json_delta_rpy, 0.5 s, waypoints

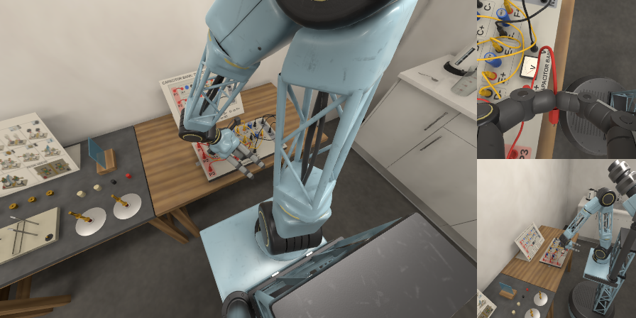R 409 -27 184, 3 -57 -82, -99 -13 5, 0, tips 0 -13 159, 30 126 155, 0 7 161, -30 125 157. Base. Camera 4 173 789, 51 -24 -83, -43 -90 0

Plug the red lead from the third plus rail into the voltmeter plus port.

{"arm": {"position": {"x": 22.2, "y": -3.0, "z": -47.2}, "rotation": {"roll": -16.8, "pitch": -1.5, "yaw": 4.0}, "thumb": {"thumb_x": 0.0, "thumb_y": 9.5, "thumb_z": -5.5}, "middle": {"middle_x": 0.0, "middle_y": -14.2, "middle_z": -8.5}, "ring": {"ring_x": 0.0, "ring_y": 2.9, "ring_z": -3.0}}}
